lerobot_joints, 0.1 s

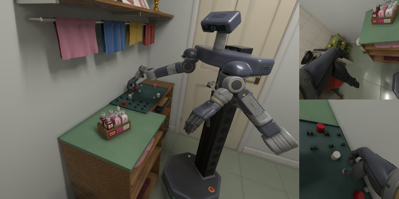R joints 36 70 85 50 -34 -82 -93, 435 -639 68, 0 1 -100, 100 2 0, 26, tips 15 26 124, 24 67 125, 6 67 125, -10 40 66, -21 39 59. L joints 101 62 -54 144 79 -101 28, 293 293 264, 0 0 -100, -100 0 0, 96, tips 15 12 123, 21 -106 124, 4 -106 125, -13 -107 122, -28 -104 102. Torso joints 579. Base. Camera 677 765 678, -26 -85 -45, -96 28 4
{"right_j1.pos": 36.0, "right_j2.pos": 70.1, "right_j3.pos": 84.6, "right_j4.pos": 49.7, "right_j5.pos": -33.6, "right_j6.pos": -81.6, "right_j7.pos": -93.0, "right_grip.pos": 27, "right_thumb_x.pos": 14.6, "right_thumb_y.pos": 26.3, "right_thumb_z.pos": 124.2, "right_index_x.pos": 23.9, "right_index_y.pos": 67.1, "right_index_z.pos": 125.1, "right_middle_x.pos": 6.3, "right_middle_y.pos": 66.8, "right_middle_z.pos": 125.2, "right_ring_x.pos": -9.6, "right_ring_y.pos": 40.4, "right_ring_z.pos": 65.9, "right_little_x.pos": -21.4, "right_little_y.pos": 39.0, "right_little_z.pos": 59.4, "left_j1.pos": 100.5, "left_j2.pos": 62.4, "left_j3.pos": -54.0, "left_j4.pos": 143.9, "left_j5.pos": 79.0, "left_j6.pos": -101.5, "left_j7.pos": 28.0, "left_grip.pos": 100, "left_thumb_x.pos": 15.1, "left_thumb_y.pos": 12.0, "left_thumb_z.pos": 123.1, "left_index_x.pos": 21.1, "left_index_y.pos": -105.7, "left_index_z.pos": 124.2, "left_middle_x.pos": 4.0, "left_middle_y.pos": -106.2, "left_middle_z.pos": 125.3, "left_ring_x.pos": -12.5, "left_ring_y.pos": -106.9, "left_ring_z.pos": 121.5, "left_little_x.pos": -28.1, "left_little_y.pos": -104.4, "left_little_z.pos": 102.2, "t1.pos": 579.2, "forward.pos": 0.0, "left.pos": 0.0, "turn_left.pos": 0.0}

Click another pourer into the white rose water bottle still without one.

{"right_j1.pos": 39.5, "right_j2.pos": 69.6, "right_j3.pos": 84.2, "right_j4.pos": 45.6, "right_j5.pos": -33.3, "right_j6.pos": -79.1, "right_j7.pos": -92.5, "right_grip.pos": 27, "right_thumb_x.pos": 14.7, "right_thumb_y.pos": 25.6, "right_thumb_z.pos": 124.1, "right_index_x.pos": 23.9, "right_index_y.pos": 67.5, "right_index_z.pos": 125.1, "right_middle_x.pos": 6.3, "right_middle_y.pos": 66.8, "right_middle_z.pos": 125.3, "right_ring_x.pos": -9.7, "right_ring_y.pos": 40.4, "right_ring_z.pos": 65.9, "right_little_x.pos": -20.8, "right_little_y.pos": 39.2, "right_little_z.pos": 58.8, "left_j1.pos": 100.6, "left_j2.pos": 62.3, "left_j3.pos": -54.3, "left_j4.pos": 143.8, "left_j5.pos": 78.7, "left_j6.pos": -101.4, "left_j7.pos": 27.8, "left_grip.pos": 100, "left_thumb_x.pos": 15.1, "left_thumb_y.pos": 12.0, "left_thumb_z.pos": 123.1, "left_index_x.pos": 21.1, "left_index_y.pos": -105.7, "left_index_z.pos": 124.2, "left_middle_x.pos": 4.0, "left_middle_y.pos": -106.2, "left_middle_z.pos": 125.3, "left_ring_x.pos": -12.5, "left_ring_y.pos": -106.9, "left_ring_z.pos": 121.5, "left_little_x.pos": -28.1, "left_little_y.pos": -104.4, "left_little_z.pos": 102.2, "t1.pos": 579.9, "forward.pos": 0.0, "left.pos": 0.0, "turn_left.pos": 0.0}
